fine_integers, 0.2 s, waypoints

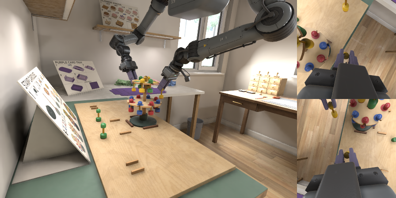R 275 -147 190, -19 49 -85, 93 36 0, 19. L 181 13 177, 19 -49 -85, -93 -36 0, 19. Base. Camera 693 730 335, -50 -83 -25, -86 50 6
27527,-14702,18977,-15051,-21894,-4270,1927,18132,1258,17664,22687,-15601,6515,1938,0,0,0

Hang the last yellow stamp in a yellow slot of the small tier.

34432,-3668,23398,-13898,-22475,-3951,0,22061,11221,23246,23616,-14520,6786,0,9,-22,0
